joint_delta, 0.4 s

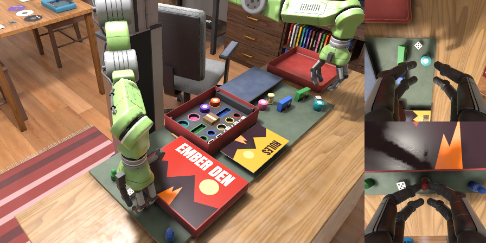R joints 32 36 -11 74 137 122 106, 518 -455 852, 0 -5 -100, 100 0 0, 10, tips 18 -14 146, 18 12 145, -18 11 145, -18 -10 145. L joints 11 31 39 27 138 119 -53, 639 331 929, 0 0 -100, 100 -1 0, 34, tips 18 25 147, 18 -25 147, -18 -25 146, -18 26 146. Torso joints 764. Base. Camera 969 -731 1546, -55 54 -63, 70 71 0

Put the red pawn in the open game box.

R499495513523470549470490t500513495i500483493m500484493r500515493 L500500500500500500500501t500500500i500499500m500500500r500500500 B500500500
